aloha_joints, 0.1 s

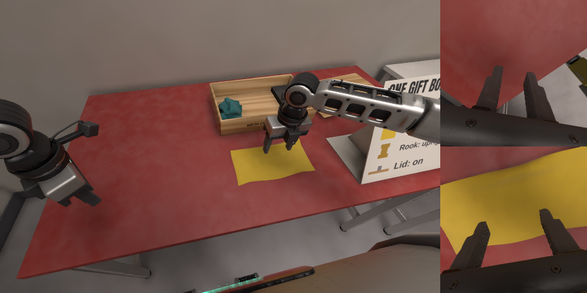R joints 57 57 -72 106 70 -84 49, 412 -262 69, 1 0 -100, -3 -100 0, 64. L joints 84 65 -96 130 81 -83 12, 329 230 138, 0 0 -100, -81 -59 0, 28. Torso joints 469. Base. Head -12 52. Camera 113 -15 515, 60 -13 -79, -21 -98 0
[1.466, 1.128, -1.676, 2.263, 1.412, -1.446, 0.202, 0.25, 0.992, 0.990, -1.259, 1.851, 1.221, -1.474, 0.862, 0.59, 0.469, 0.000, 0.000, 0.000, -0.209, 0.909]

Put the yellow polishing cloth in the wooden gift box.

[1.466, 1.124, -1.677, 2.264, 1.406, -1.449, 0.208, 0.25, 0.991, 0.988, -1.263, 1.856, 1.218, -1.473, 0.831, 0.59, 0.469, 0.000, 0.000, 0.000, -0.209, 0.908]
